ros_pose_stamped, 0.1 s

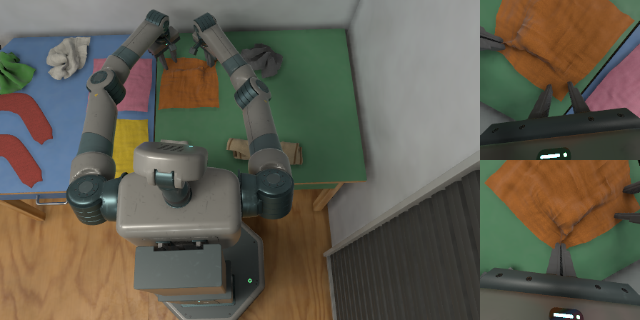R 770 -56 834, 2 -2 -100, 73 68 0, 2. L 776 116 834, -3 -3 -100, -68 73 0, 40. Base. Camera -215 -135 2357, 34 -2 -94, -3 -100 1
right_pose: {position: {x: 0.7699, y: -0.0565, z: 0.8335}, orientation: {x: 0.397, y: 0.918, z: -0.004, w: 0.015}}
right_gripper: {position: 0.0019}
left_pose: {position: {x: 0.7760, y: 0.1160, z: 0.8336}, orientation: {x: 0.366, y: -0.930, z: 0.007, w: 0.018}}
left_gripper: {position: 0.0400}
base: {forward: 0.0000, left: 0.0000, turn_left: 0.000}

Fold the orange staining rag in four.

right_pose: {position: {x: 0.7694, y: -0.0561, z: 0.8292}, orientation: {x: 0.397, y: 0.918, z: -0.005, w: 0.014}}
right_gripper: {position: 0.0012}
left_pose: {position: {x: 0.7757, y: 0.1163, z: 0.8293}, orientation: {x: 0.366, y: -0.930, z: 0.008, w: 0.018}}
left_gripper: {position: 0.0350}
base: {forward: 0.0000, left: -0.0001, turn_left: 0.000}
